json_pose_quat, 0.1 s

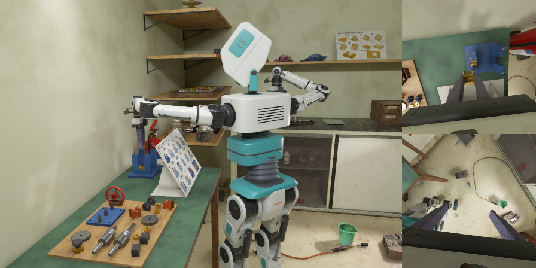R 300 -399 339, 0 0 -100, 0 -100 0, 128. L 503 456 202, -1 0 -100, 76 -65 -1, 27. Base. Camera -1046 962 659, 84 -49 -24, -51 -86 -2
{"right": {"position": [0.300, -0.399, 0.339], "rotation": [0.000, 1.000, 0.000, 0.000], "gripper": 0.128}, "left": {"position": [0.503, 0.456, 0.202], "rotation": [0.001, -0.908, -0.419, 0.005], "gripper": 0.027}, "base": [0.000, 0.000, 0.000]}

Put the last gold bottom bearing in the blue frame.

{"right": {"position": [0.300, -0.400, 0.339], "rotation": [-0.001, 1.000, 0.000, 0.000]}, "left": {"position": [0.555, 0.425, 0.202], "rotation": [0.003, -0.910, -0.414, 0.002], "gripper": 0.000}}
